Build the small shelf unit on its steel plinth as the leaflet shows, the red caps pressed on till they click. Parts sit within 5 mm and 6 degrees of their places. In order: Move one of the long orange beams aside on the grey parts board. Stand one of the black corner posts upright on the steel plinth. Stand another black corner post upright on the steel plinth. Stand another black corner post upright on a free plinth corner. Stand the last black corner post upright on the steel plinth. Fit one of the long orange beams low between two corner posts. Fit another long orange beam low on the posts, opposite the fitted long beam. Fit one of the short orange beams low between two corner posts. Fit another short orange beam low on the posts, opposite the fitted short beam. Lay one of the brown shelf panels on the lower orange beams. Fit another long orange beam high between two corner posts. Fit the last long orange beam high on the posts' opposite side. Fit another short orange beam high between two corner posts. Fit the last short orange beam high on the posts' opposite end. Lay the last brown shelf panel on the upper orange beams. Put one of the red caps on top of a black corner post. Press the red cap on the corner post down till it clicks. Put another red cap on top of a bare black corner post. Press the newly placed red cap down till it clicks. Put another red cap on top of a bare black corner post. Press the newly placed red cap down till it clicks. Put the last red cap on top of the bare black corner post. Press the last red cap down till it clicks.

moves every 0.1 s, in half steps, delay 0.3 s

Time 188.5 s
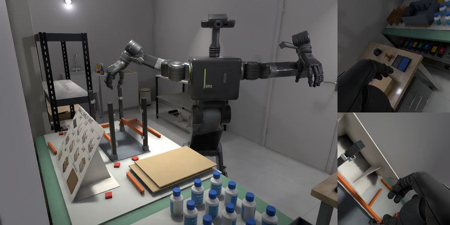C518 R428556549481596521426500432029t515525625i524568625m506569625r491540566l479539560e452523634 L663546521501600500494500600096t515512623i521394624m504394625r487393622l472396602e708538594

B495460536
B496470527
B498484514
hold
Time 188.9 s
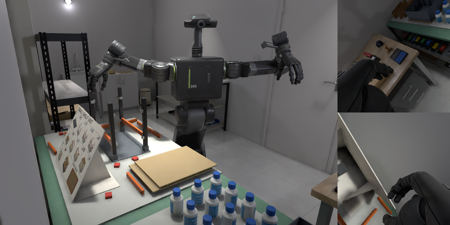C518 R414556532479596518436501423029t515525625i524568625m506569625r491540566l479539560e423523617 L651546534501600500481500598096t515512623i521394624m504394625r487393622l472396602e682538616

hold
hold
hold
hold
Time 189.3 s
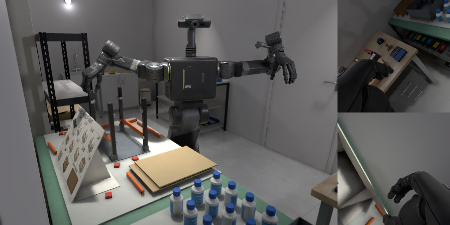C518 R409556525478596517440501420029t515525625i524568625m506569625r491540566l479539560e414523610 L645546539501600500476500597096t515512623i521394624m504394625r487393622l472396602e671538623

hold
hold
hold
hold
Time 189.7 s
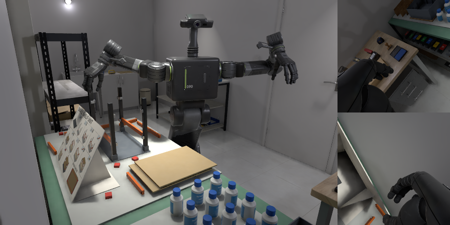C518 R410556525478596517440500420029t515525625i524568625m506569625r491540566l479539560e414523611 L647546539500600500476500597096t515512623i521394624m504394625r487393622l472396602e672538622

R492486495510498520500t500498500i500502500m500502500
R478474490521496539500t500495500i500505500m500505500
R461466486529494548500
R447464483532492546500
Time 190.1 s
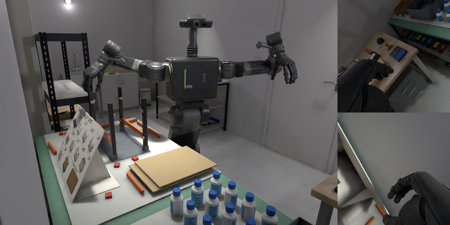C518 R410556525478596517440500420029t515525625i524568625m506569625r491540566l479539560e414523611 L646546539500600500476500597096t515512623i521394624m504394625r487393622l472396602e672538622

R437460484533490543500
R434458484533490543500
R432458485535488542500
R432458485536488541500
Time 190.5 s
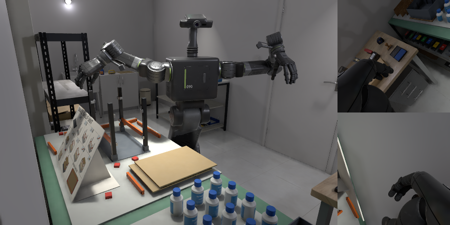C518 R400548523448578533444498417038t515520625i524573625m506574625r491540566l479539560e413514602 L646546539500600500476500597096t515512623i521394624m504394625r487393622l472396602e672538622

R438462486538486540500
R446468488539486537500
R455474492539486537500
R459480494539486537500
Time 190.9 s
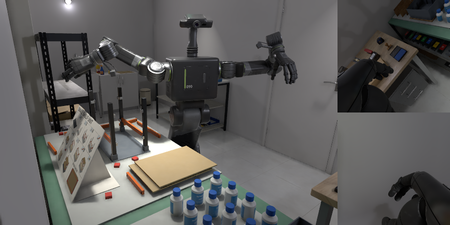C518 R385539521426550545450504413039t515520625i524573625m506574625r491540566l479539560e415506596 L646546539500600500476500597096t515512623i521394624m504394625r487393622l472396602e672538622

R465484496539484535500
R466486495541484534500
R471488494541486534500e501494495
R473490493542486535500e498502497
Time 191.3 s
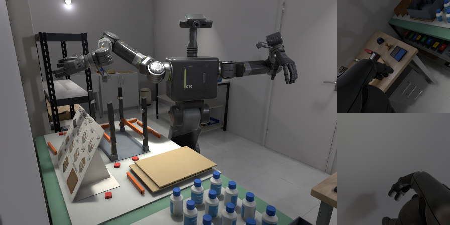C518 R375533520413516546456516412039t515520625i524573625m506574625r491540566l479539560e417499593 L646546539500600500476500597096t515512623i521394624m504394625r487393622l472396602e672538622

R474496492543486533500
R475496494543486533500
R480496494543486533500
R483500491544486530500
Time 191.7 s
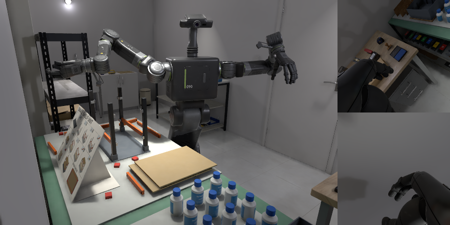C518 R369529519409482537460532414039t515520625i524573625m506574625r491540566l479539560e418496591 L646546539500600500476500597096t515512623i521394624m504394625r487393622l472396602e672538622

R483504491545486529500
R484504493544486530500
R486508492545486532500
R488510491544486530500
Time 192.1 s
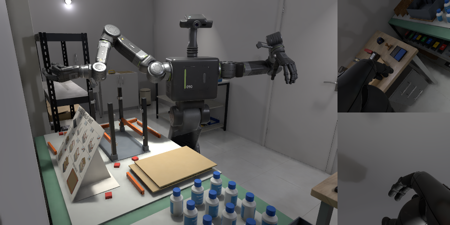C518 R364528517413454518458549423039t515520625i524573625m506574625r491540566l479539560e421491588 L646546539500600500476500597096t515512623i521394624m504394625r487393622l472396602e672538622

R489514490545486529500
R489514490545486529500
R489518490545486529500
R492520491545488529500
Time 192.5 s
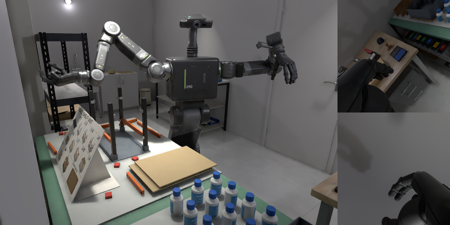C518 R362529515423436496454560434039t515520625i524573625m506574625r491540566l479539560e423488582 L646546539500600500476500597096t515512623i521394624m504394625r487393622l472396602e672538622

R494524490545488529500
R494526490545486529500
R494528490545486529500
R495530491545486529500
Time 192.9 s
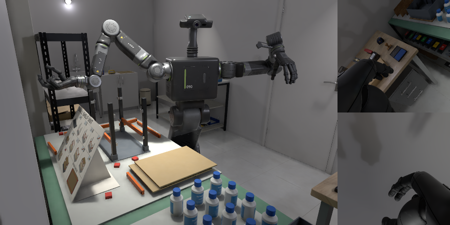C518 R360533512441428464445569453039t515520625i524573625m506574625r491540566l479539560e424486576 L646546539500600500476500597096t515512623i521394624m504394625r487393622l472396602e672538622

R495534491545486529500
R495536491546486526500
R495536491546486526500e498508454
R496540493545486529500
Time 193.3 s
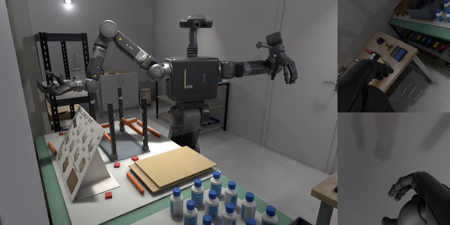C518 R360539509461434436435569469039t515520625i524573625m506574625r491540566l479539560e424486568 L646546539500600500476500597096t515512623i521394624m504394625r487393622l472396602e672538622

R496544493545484529500
R496546493544484527500
R495546496546486526500
R496548498547486528500
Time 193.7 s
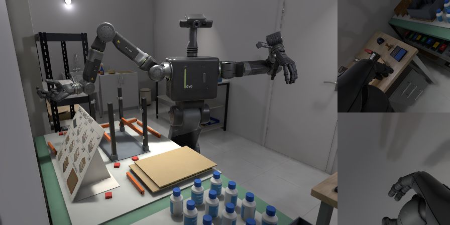C518 R359548507480452415424563483039t515520625i524573625m506574625r491540566l479539560e423488560 L646546539500600500476500597096t515512623i521394624m504394625r487393622l472396602e672538622

R496552498546484526500
R495554499544482527500
R494556501546482526500
R492556502546482526500
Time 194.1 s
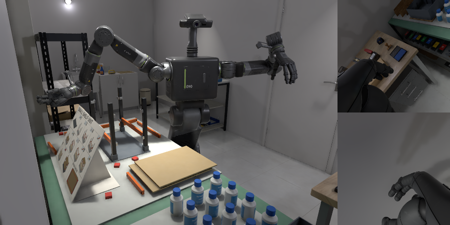C518 R359560506496480402414551493039t515520625i524573625m506574625r491540566l479539560e422492553 L646546539500600500476500597096t515512623i521394624m504394625r487393622l472396602e672538622

R491558505546480526500
R492560507545480524500
R492562510545480524500
R490562511545478524500
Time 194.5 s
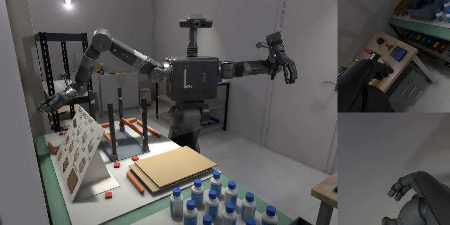C518 R357573507510512401407537495039t515520625i524573625m506574625r491540566l479539560e420497547 L646546539500600500476500597096t515512623i521394624m504394625r487393622l472396602e672538622

R488562519544478523500e493536474
R487564529546478522500e491538477
R484568540546476522500
R483566545546474522500
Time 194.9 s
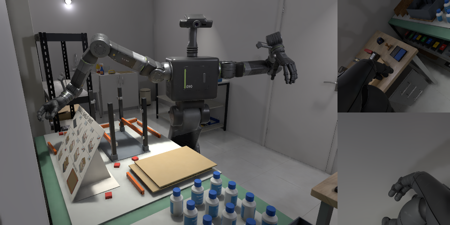C518 R356587510520544413403523489039t515520625i524573625m506574625r491540566l479539560e419503542 L646546539500600500476500597096t515512623i521394624m504394625r487393622l472396602e672538622

R482564548544474523500
R481558546543474521500
R479554547544472518500
R480550545544470518500
